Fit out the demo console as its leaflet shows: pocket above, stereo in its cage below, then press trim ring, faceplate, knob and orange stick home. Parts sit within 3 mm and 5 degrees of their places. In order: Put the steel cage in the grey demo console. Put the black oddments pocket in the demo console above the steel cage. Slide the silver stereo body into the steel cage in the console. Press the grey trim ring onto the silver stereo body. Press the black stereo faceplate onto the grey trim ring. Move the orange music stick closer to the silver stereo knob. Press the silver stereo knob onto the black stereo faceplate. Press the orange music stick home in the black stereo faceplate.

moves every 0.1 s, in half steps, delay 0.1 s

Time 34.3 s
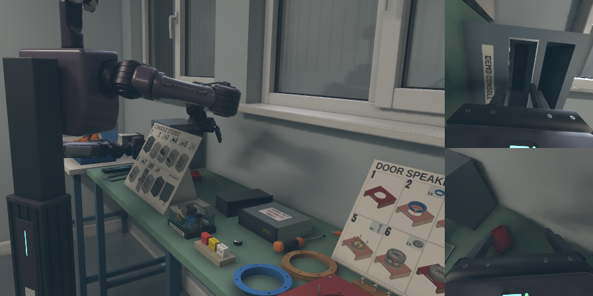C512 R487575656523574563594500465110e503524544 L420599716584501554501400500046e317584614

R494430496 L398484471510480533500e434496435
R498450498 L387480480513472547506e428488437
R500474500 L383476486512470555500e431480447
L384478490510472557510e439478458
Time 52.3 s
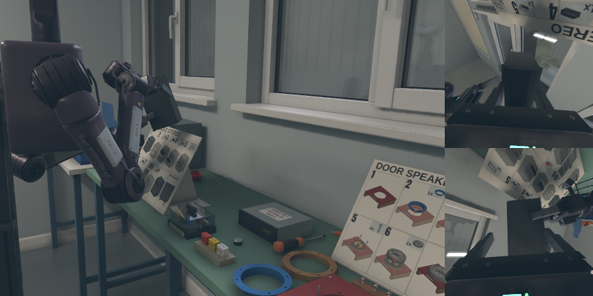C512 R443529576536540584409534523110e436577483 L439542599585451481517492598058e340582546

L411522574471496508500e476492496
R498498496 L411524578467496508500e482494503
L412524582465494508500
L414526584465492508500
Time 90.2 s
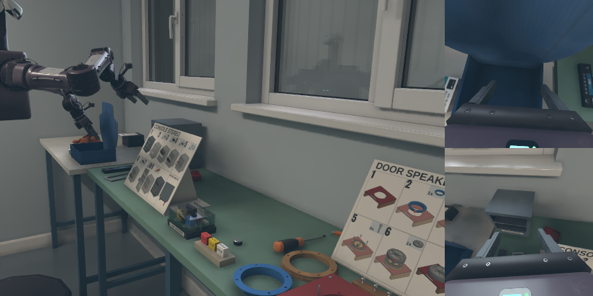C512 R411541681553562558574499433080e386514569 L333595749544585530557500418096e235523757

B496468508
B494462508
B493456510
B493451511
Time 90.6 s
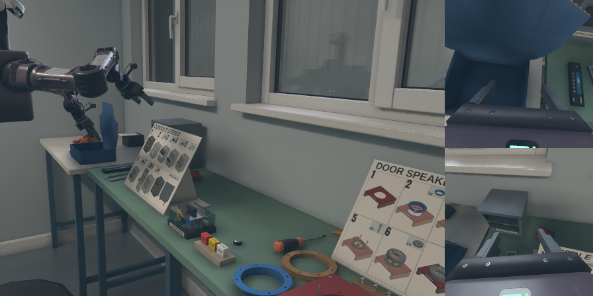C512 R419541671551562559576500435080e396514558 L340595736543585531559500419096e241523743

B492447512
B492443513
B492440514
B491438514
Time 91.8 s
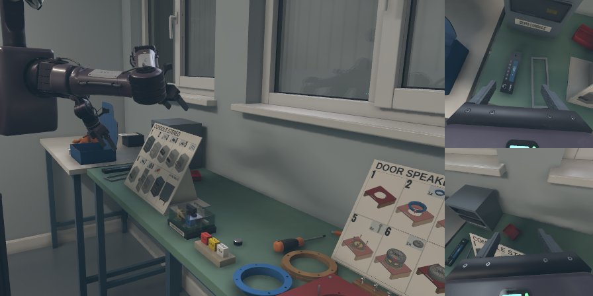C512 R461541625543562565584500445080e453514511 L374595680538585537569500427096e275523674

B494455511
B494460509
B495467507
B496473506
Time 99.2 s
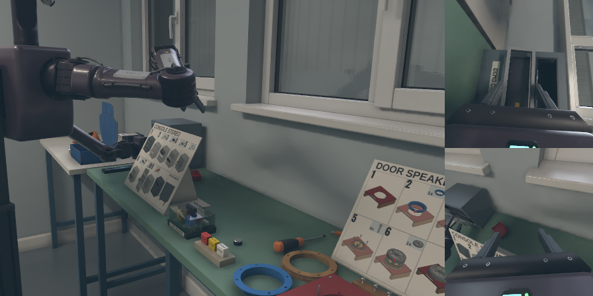C512 R475541612540562567586500448080e471513497 L416598716545507589508400505067e319554643

hold
L498498500
hold
L498496500
L498496500
hold
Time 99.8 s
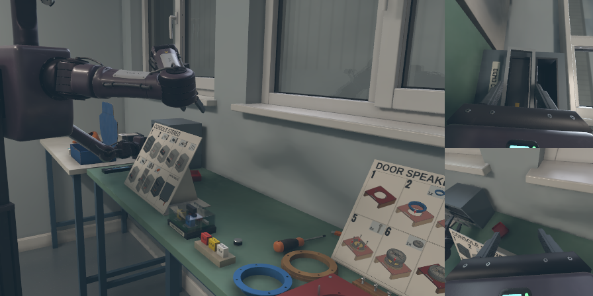C512 R475541612540562567586500448080e471513497 L416598717545507589508400505067e319554644

hold
L506498504500502498500
L513500509500504498500
L511500509
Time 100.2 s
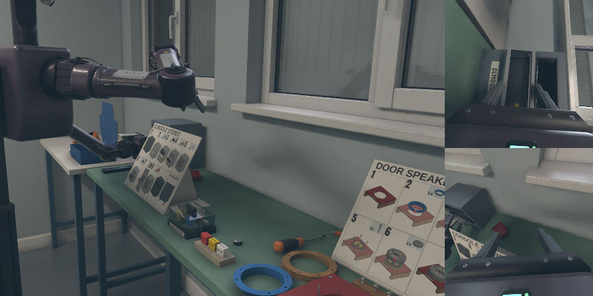C512 R475541612540562567586500448080e471513498 L418598718546507588507400504067e320554643

L506498504
L502498500
L500498496
L500502494
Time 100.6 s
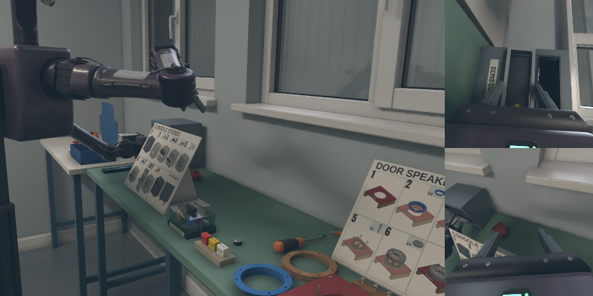C512 R475541612540562567586500448080e471513498 L419598719546507588507400504067e321554643

L503504492
L504502494502498496500
L504500498502498494500
L502502500505498492500
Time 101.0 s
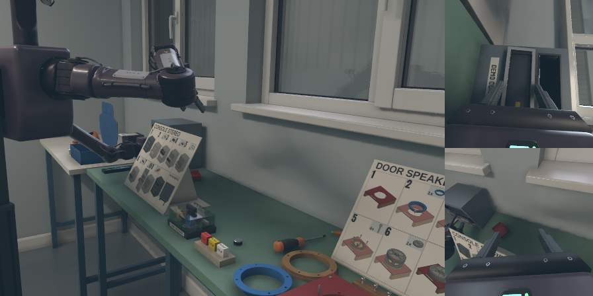C512 R475541612540562567586500448080e471513498 L420599718546505589504400503067e324556641

L502502502505498492500
L502500502502498494500
L502500502502498498500
L502498504
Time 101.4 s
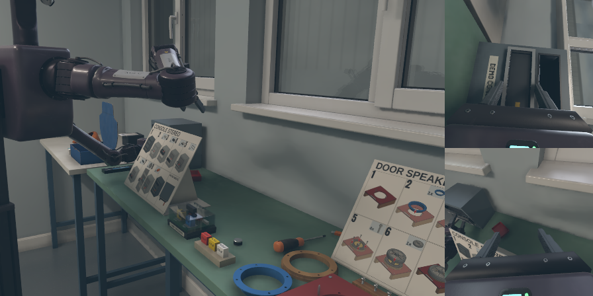C512 R475541612540562567586500448080e471514498 L421599718544500590499400500067e329558638

L500498506500500500500
L502498506
L504498506
L505498508500500500500
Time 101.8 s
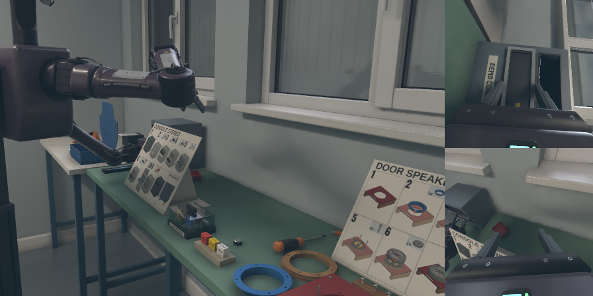C512 R475541612540562567586500448080e471514498 L422599719544500590500400500067e330558637

L507498511
L509498513
L509498513
L509498513
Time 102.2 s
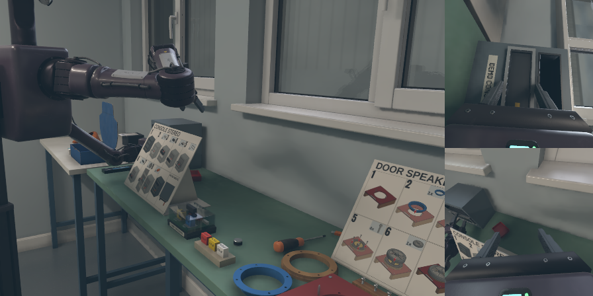C512 R474540612540562567586500449080e471514498 L422599719544500590500400500067e331558637

hold
hold
hold
L503498508
L498498504500500500514
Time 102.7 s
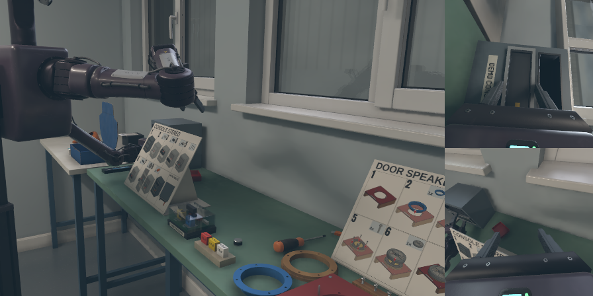C512 R475541612540562567586500448080e471514498 L422599719544499590499400500067e331558637

L496498504500500500505
hold
hold
hold
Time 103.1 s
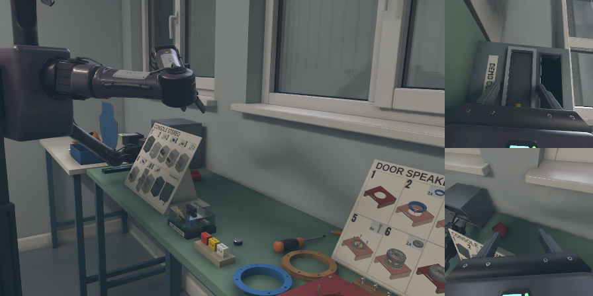C512 R475541612540562567586500448080e471514498 L422598720544499590499400499073e331558637

hold
hold
hold
hold
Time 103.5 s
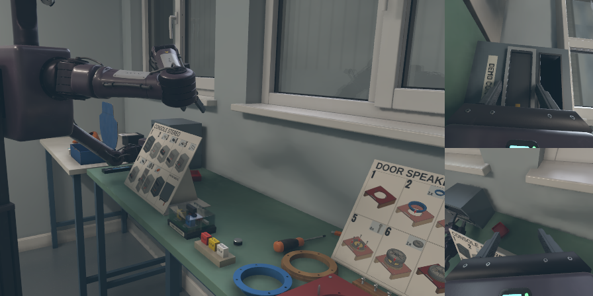C512 R475541612540562567586500448080e471513498 L422599720544499590499400500072e330558637

hold
L496498498
hold
L496498498
hold
L496498498
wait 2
L485498491
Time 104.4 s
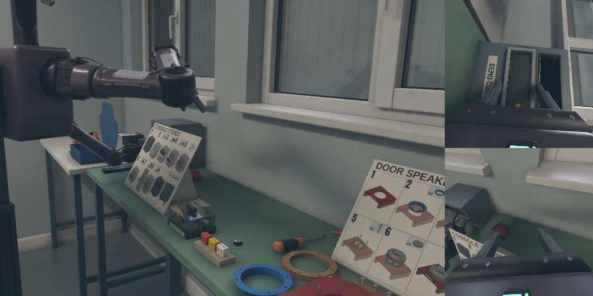C512 R475541612540562567586500448080e471513497 L422599719544500590499400500072e330558637

L471498482
L459498477500502506500e454490523
L456498475499504514500e446480530
L457500479498508532500
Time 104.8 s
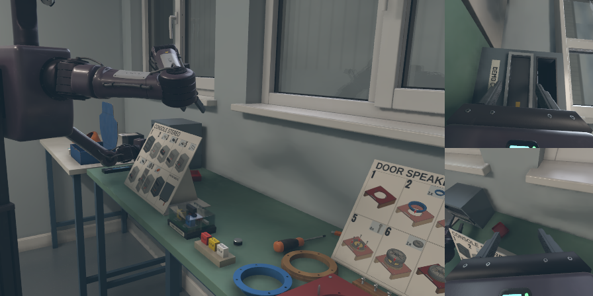C512 R475541612540562567586500449080e471514497 L414599715545502589505400500072e319555642

L461504483499512552500
L461504487500518562500
L459506485500522564500
L459506485500526564500
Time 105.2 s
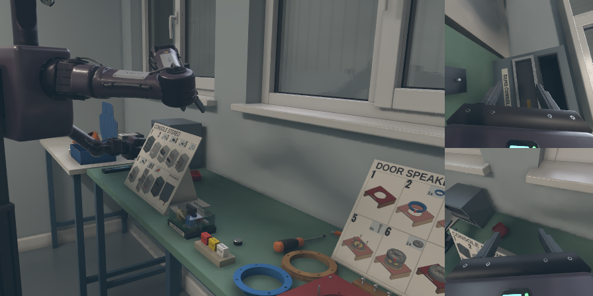C512 R475541612540562567586500449080e471514498 L406601712550524584547412497072e303545650

L459506485500530562500
L459504485500532560500
L459504483500536558500
L459504481500540556500
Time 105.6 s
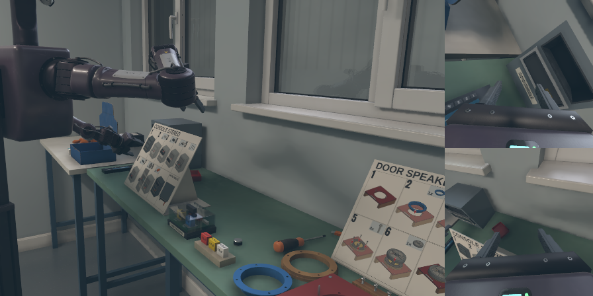C512 R475541612540562567586500449080e471514498 L397602708552547571579442481072e290533652

L457506483500542554500
L457506483499544552500e480454505
L459504481499548550500
L457502481499550546500
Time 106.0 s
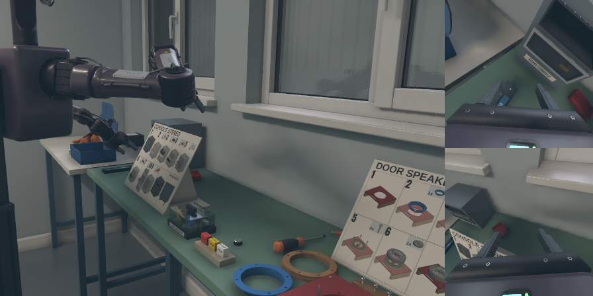C512 R475541612540562567586500448080e471514498 L388603705550567554584476452072e284523653

L457504481497552542500
L459504481497554538500
L463506484498550532500
L479520491499534522500
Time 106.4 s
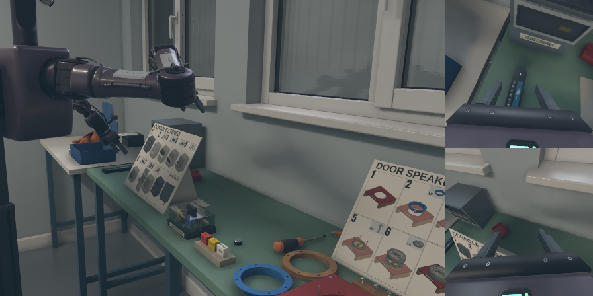C512 R475541612540562567586500448080e471514498 L379605701546582534562497422072e281518653

L494538498499518512500
L504544502
L506538502
L502522500500500500500
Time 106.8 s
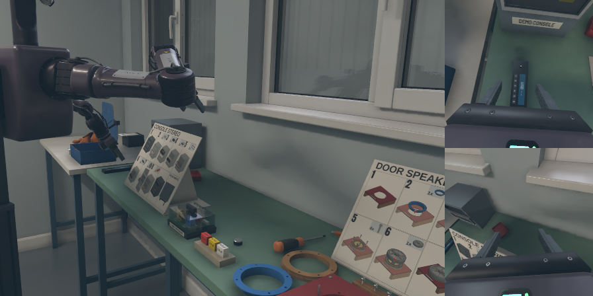C512 R475541612540562567586500448080e471514498 L379614701544585530556500417072e286520654

hold
hold
hold
hold
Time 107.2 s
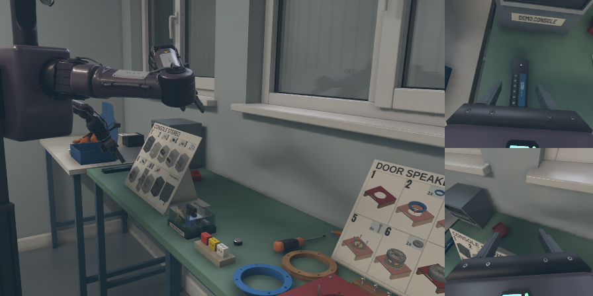C512 R475541612540562567586500448080e471514498 L379615701544585530556500417072e286521654

hold
L502498500
L502498500
hold
hold
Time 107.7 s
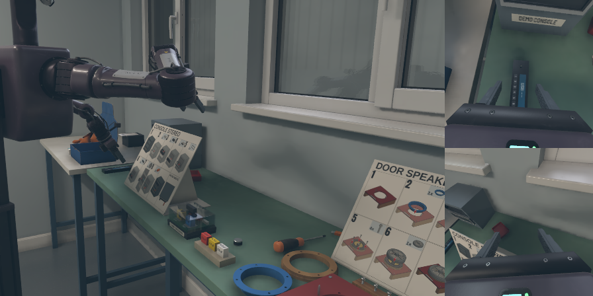C512 R475541612540562567586500448080e471514498 L379615701544585530556500417072e287521654

L498512494
L499528490500498500500
L499530492
L498526496
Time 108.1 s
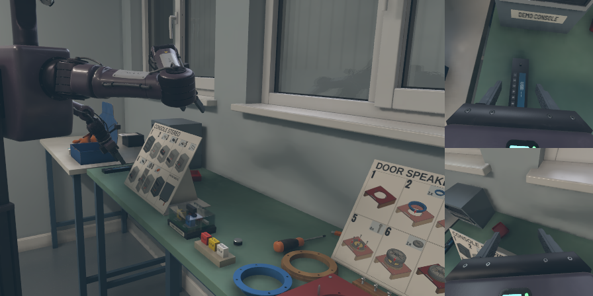C512 R475541612540562567586500448080e471514498 L379619700544585530556500417072e288523654

L498524498
L498522496e516508503
L500512498e514502503
L500502500
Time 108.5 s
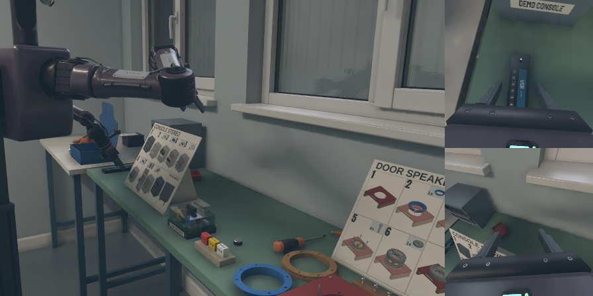C512 R475541612540562567586500448080e471513498 L379624700544585530556500417072e290524655

hold
L498498496500500500460
L498496498500500500460
L500498500500500500460
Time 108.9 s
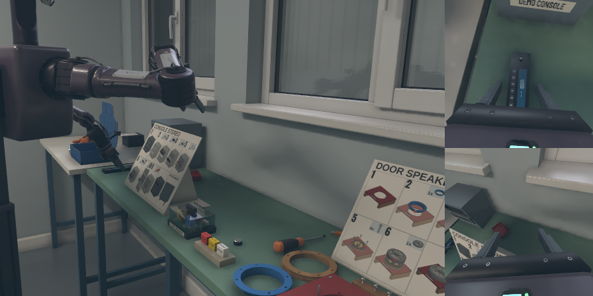C512 R475541612540562567586500448080e471513497 L379624700544585530556500417072e289524654

hold
L498498498500500500460
L498498498500500500460
L498498498500500500490
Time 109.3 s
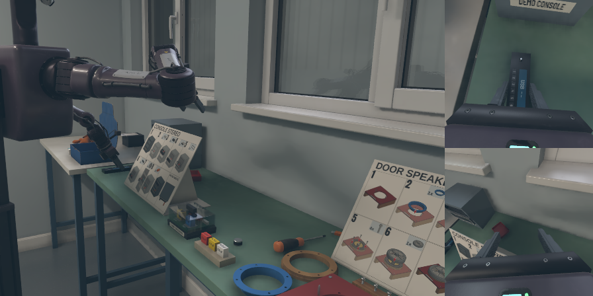C512 R475541612540562567586500448080e471513497 L379624700544585530556500417044e290524654

L498498498500500500490
L498498498500500500490
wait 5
L500474498
L502452498500498498500
L508450503501484490500
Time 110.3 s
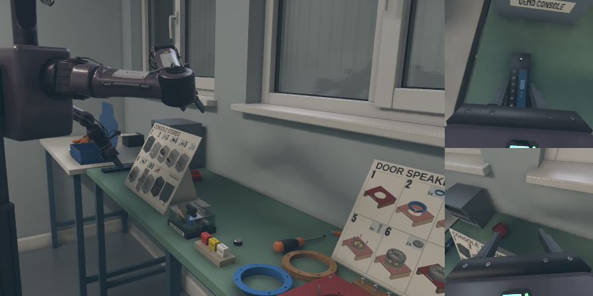C512 R475541612540562567586500448080e471513498 L380621700544585530557500418044e288522654

L516460507503470480500
L527470510504456470500
L533476512503446460500
L535480512501446454500
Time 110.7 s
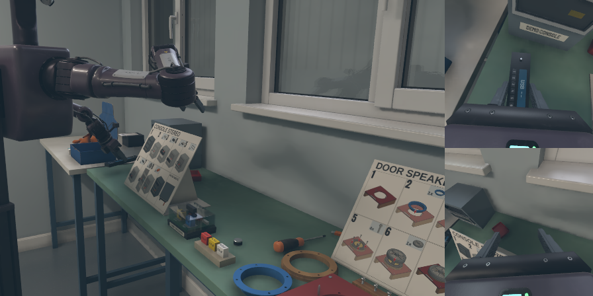C512 R475541612540562567586500448080e471513497 L384613702548576543576489435044e285525653

L535480514501448450500
L535478512502452446500e518534497
L533478510502454444500
L533476510500458442500
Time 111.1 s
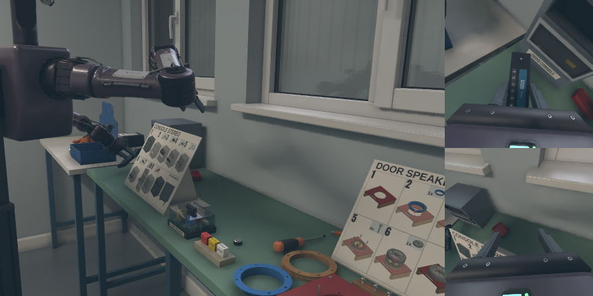C512 R475541612540562567586500448080e471513498 L392609706553556564584457468044e288532652

L533478512500462440500
L531476512500466438500
L531476510500468436500
L531476510503472432500
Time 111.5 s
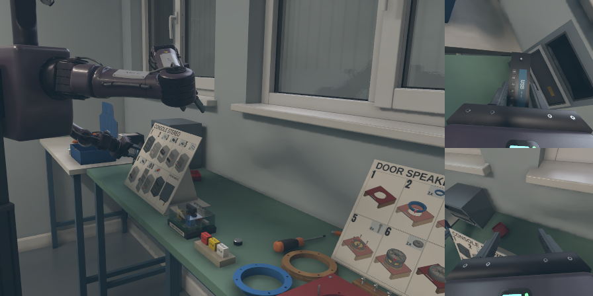C512 R475541612540562567586500448080e471513498 L400604708553532578561421490044e296544649

L532476508503478432500
L532474506503482432500e574554473
L530474508502486434500
L531482510503490448500
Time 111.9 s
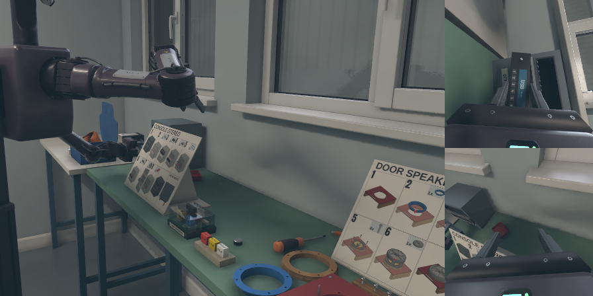C512 R475541612540562567586500448080e471514498 L407599710549505587515401497044e311556643

L531492514502494466500
L531498516501498482500
L529504518
L517502513
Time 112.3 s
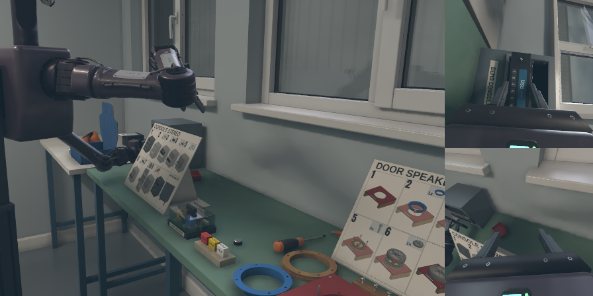C512 R475541612540562567586500448080e471514498 L415598714545493589492400496044e323561637

hold
hold
hold
hold
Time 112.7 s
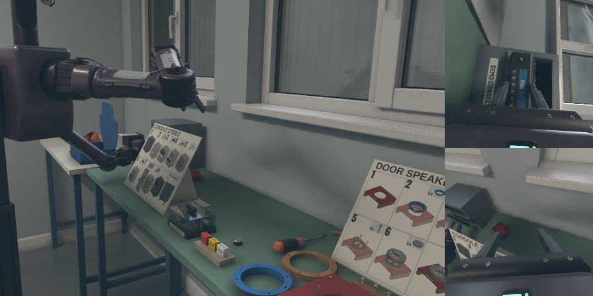C512 R475541612540562567586500448080e471514498 L416599715546493589493400496044e324561637

hold
L506496504
L513496509502498498500
L514496507
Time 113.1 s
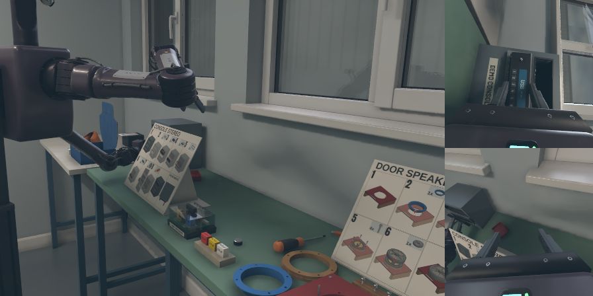C512 R475541612540562567586500448080e471514498 L418599717545492589492400495044e327561636

L508498503500500500500
L500498502
L496498502
L494500504
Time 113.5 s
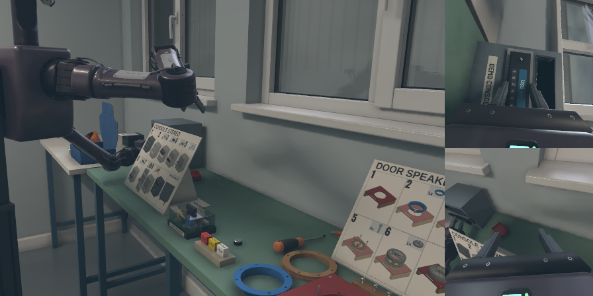C512 R475541612540562567586500448080e471514498 L419599717545492589492400495044e329561635

L496502506
L498502504498498504500
L500498502496498506500
L500496504495498508500
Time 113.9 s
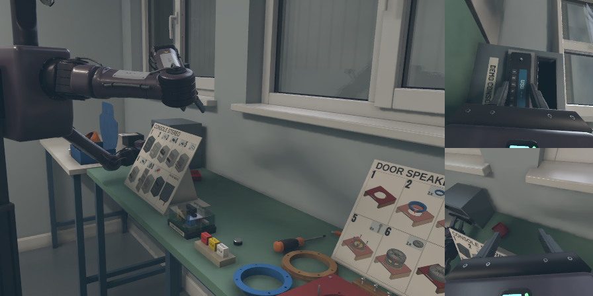C512 R475541612540562567586500448080e471514498 L419599718544495590495400497044e328560636

L502496504496498506500
L500498504496498506500
L500498502498498504500
L500496502
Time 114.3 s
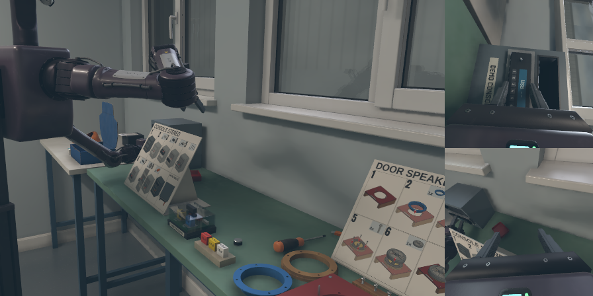C512 R475541612540562567586500448080e471514498 L420599718543500590500400500044e328559637

L502496500
L504496502
L506496504
L508496507
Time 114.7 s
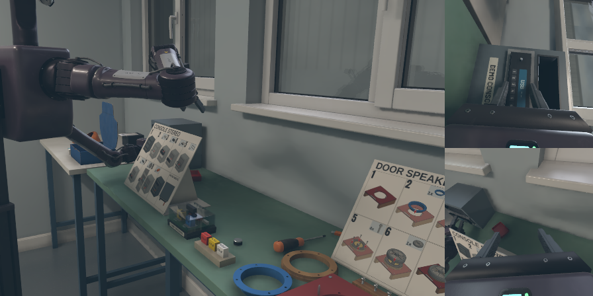C512 R475541612540562567586500449080e471514498 L420599718543500590500400500044e328559637

L511496509
L513496511
L513496511
hold
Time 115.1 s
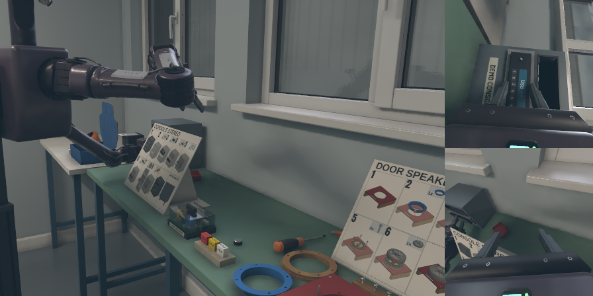C512 R474540612540562567586500449080e471514498 L420599718542500591500400500044e329560636

L513496511
hold
hold
L508496507
L502496502500502500514
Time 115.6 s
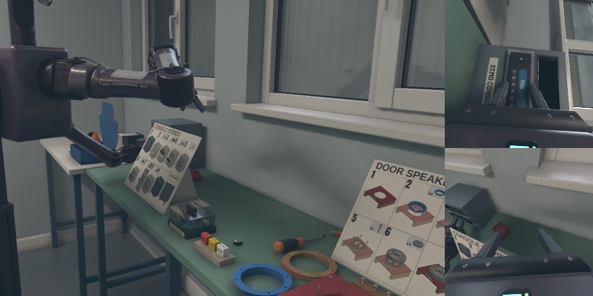C512 R475541612540562567586500448080e471514498 L420599718542499591500400500044e329560636

L502496502500502500513
hold
hold
hold
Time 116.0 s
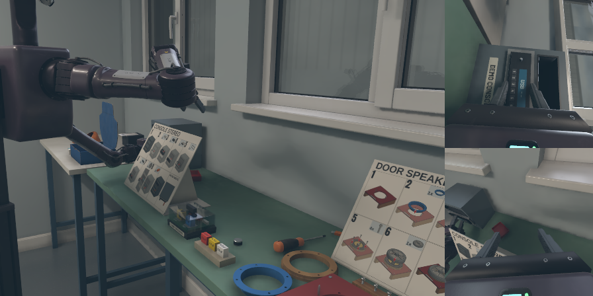C512 R475541612540562567586500448080e471514498 L421598718542499591499400499056e329559637

L500502500
hold
hold
L487502491
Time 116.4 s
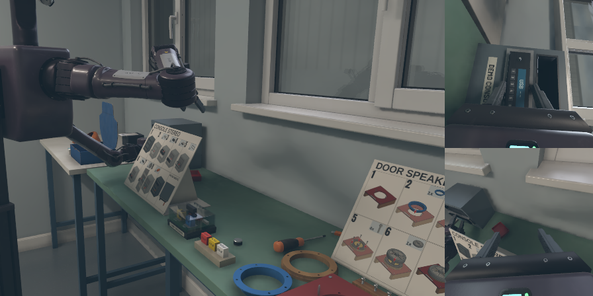C512 R475541612540562567586500448080e471514498 L421598718543499590500400500056e328559637

L471502482500502502500
L457498477499504508500e448488523
L450492475501506518497e436476532
L449490479502514536507
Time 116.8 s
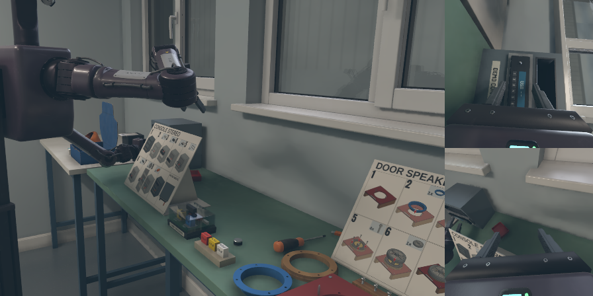C512 R475541612540562567586500448080e471513497 L413598714545503589507400500057e317557642

L453490479502524554504
L458488475506530563500
L460488467506534565505
L465488458508538563500
